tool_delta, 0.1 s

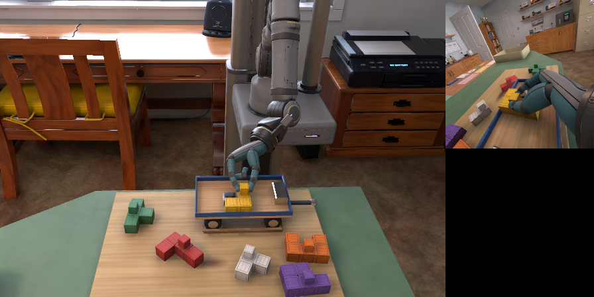R 55 561 646, 3 49 -87, -100 1 -3, 4, tips 13 25 104, 14 50 106, 5 33 57. Camera 1519, 1 58 81, 100 -2 0

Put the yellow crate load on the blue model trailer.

R501501499500500500496t500503499i500497499m500499501
